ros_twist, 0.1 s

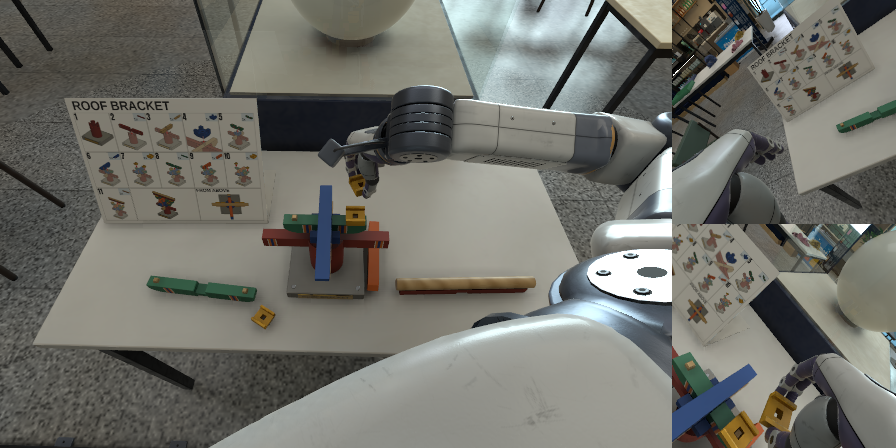R 446 -264 999, 0 0 -100, 99 -15 0, 31, tips 15 24 124, 24 70 125, 6 70 125, -10 42 56, -22 42 51. L 429 350 1045, 0 0 -100, -94 34 0, 96, tips 15 12 123, 21 -106 124, 4 -106 125, -13 -107 122, -28 -104 102. Base. Camera 114 -35 1437, 51 -27 -82, -47 -88 0

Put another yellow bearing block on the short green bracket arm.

right_twist: {linear: {x: 0.062, y: 0.226, z: -0.009}, angular: {x: -0.04, y: 0.01, z: -0.68}}
right_gripper: {position: 0.016}
right_thumb: {thumb_x: 0.000, thumb_y: 0.000, thumb_z: 0.000}
right_index: {index_x: 0.000, index_y: 0.000, index_z: 0.000}
right_middle: {middle_x: 0.000, middle_y: 0.000, middle_z: 0.000}
right_ring: {ring_x: 0.000, ring_y: 0.000, ring_z: 0.000}
right_little: {little_x: 0.000, little_y: 0.000, little_z: 0.000}
left_twist: {linear: {x: 0.000, y: 0.000, z: 0.000}, angular: {x: 0.00, y: 0.00, z: 0.00}}
left_gripper: {position: 0.096}
left_thumb: {thumb_x: 0.000, thumb_y: 0.000, thumb_z: 0.000}
left_index: {index_x: 0.000, index_y: 0.000, index_z: 0.000}
left_middle: {middle_x: 0.000, middle_y: 0.000, middle_z: 0.000}
left_ring: {ring_x: 0.000, ring_y: 0.000, ring_z: 0.000}
left_little: {little_x: 0.000, little_y: 0.000, little_z: 0.000}
cmd_vel: {linear: {x: 0.000, y: 0.000}, angular: {z: 0.00}}
